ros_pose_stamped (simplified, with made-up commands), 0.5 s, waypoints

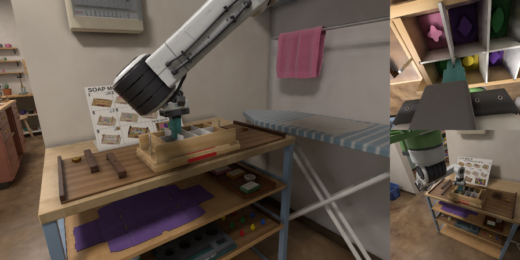R 734 73 936, 0 0 -100, 1 -100 0, 3. Base. Camera 25 407 1162, 83 -49 -26, -51 -86 -5
pose: {position: {x: 0.7342, y: 0.0727, z: 0.9362}, orientation: {x: -1.000, y: -0.004, z: 0.000, w: 0.002}}
gripper: {position: 0.0030}
base: {forward: 0.0000, left: 0.0000, turn_left: 0.000}

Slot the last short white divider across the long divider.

pose: {position: {x: 0.7339, y: 0.0727, z: 0.9309}, orientation: {x: -1.000, y: -0.005, z: 0.000, w: 0.002}}
gripper: {position: 0.0000}
